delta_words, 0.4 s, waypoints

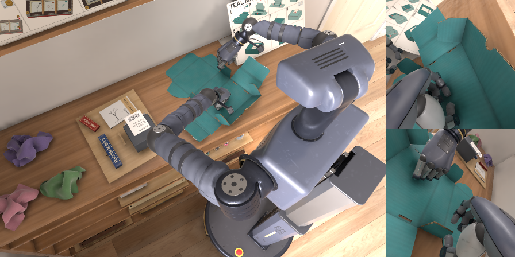R 139 1109 878, -10 99 9, -78 -2 -62, 13, tips 17 27 106, 17 66 108, 6 44 74, -10 40 66, -21 39 60. L 121 1175 700, 1 100 1, -60 2 -80, 4, tips 17 -34 104, 18 -62 105, 7 -43 72, -10 -41 63, -22 -40 57. Base. Camera 1171, -1 90 44, 100 1 0

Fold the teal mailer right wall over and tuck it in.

R left 5 down 26 away 2 ccw 1 close 1t500499500i500500500m500500500r500500500l500500500 L left 1 down 11 near 4 tipnear 1 open 4t500503502i499498503m500500499r500500499l500500500 B500500500
